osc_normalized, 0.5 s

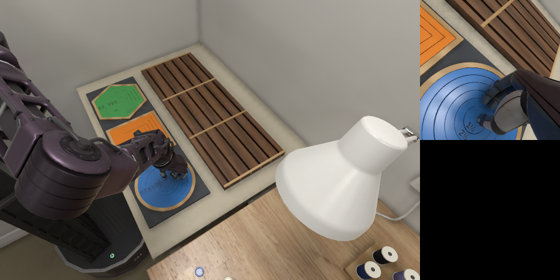R 243 -382 894, -37 11 -92, 89 -25 -39, 14, tips 13 26 104, 20 53 105, 5 53 105, -8 34 51, -18 33 47. Base. Camera 78 -711 1567, 42 40 -82, 68 -73 -1

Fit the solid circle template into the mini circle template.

[-0.041, 0.011, -0.004, -0.003, -0.009, 0.000, 0.64, 0.000, 0.000, 0.000, 0.000, 0.000, 0.000, 0.000, 0.000, 0.000, -0.001, 0.001, 0.019, -0.002, 0.000, 0.006, 0.000, 0.000, 0.000]
